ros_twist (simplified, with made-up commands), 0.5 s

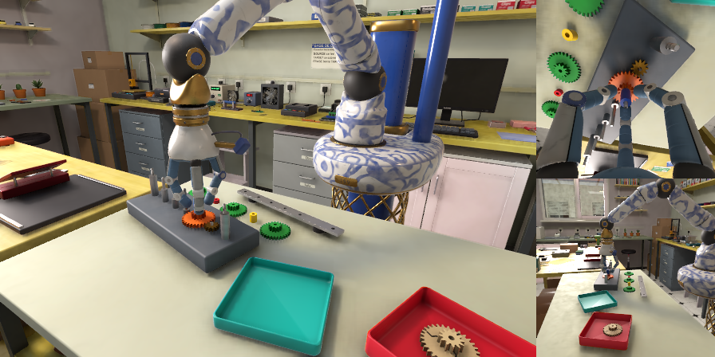R 585 -113 77, -1 0 -100, 99 -16 -1, 28, tips 0 -22 146, 19 11 146, -19 11 146. Camera 945 296 327, -77 -53 -36, -57 82 1

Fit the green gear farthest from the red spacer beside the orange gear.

twist: {linear: {x: 0.000, y: 0.000, z: 0.014}, angular: {x: 0.00, y: 0.00, z: 0.00}}
gripper: {position: 0.036}
thumb: {thumb_x: 0.000, thumb_y: 0.000, thumb_z: 0.000}
index: {index_x: 0.000, index_y: 0.000, index_z: 0.000}
middle: {middle_x: 0.000, middle_y: 0.000, middle_z: 0.000}
